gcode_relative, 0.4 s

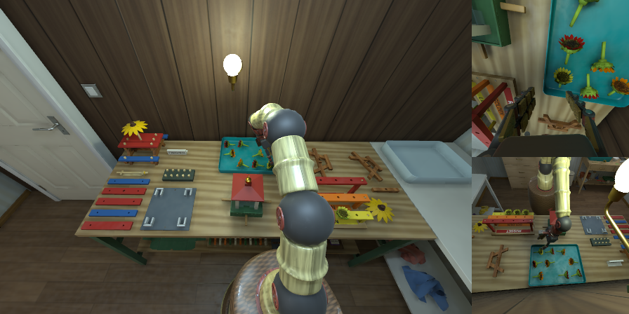R 638 -291 137, -20 -35 -91, 97 -23 -13, 70. Base. Camera 53 161 927, 62 -24 -74, -35 -94 0

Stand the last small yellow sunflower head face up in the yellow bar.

G91 G1 X32.2 Y8.4 Z-32.9 A-3.7 B1.4 C-1.1 S69.8
